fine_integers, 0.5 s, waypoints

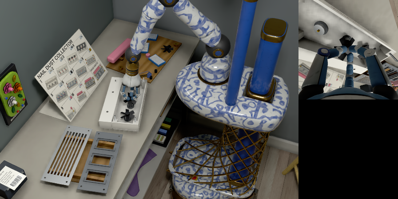R 420 184 78, 5 10 -99, -26 96 8, 11, tips 0 -12 144, 10 6 146, -10 13 145. Base. Camera -215 1438 1462, 28 -65 -71, -92 -38 -1
41974,18441,7809,-4030,30538,1397,1068,0,-1250,14410,981,554,14559,-1035,1254,14518,0,0,0

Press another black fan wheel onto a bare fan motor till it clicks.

42084,18647,8790,-4091,30900,114,1370,-50,755,13245,-1721,-963,12333,1561,-870,12408,-19,8,3
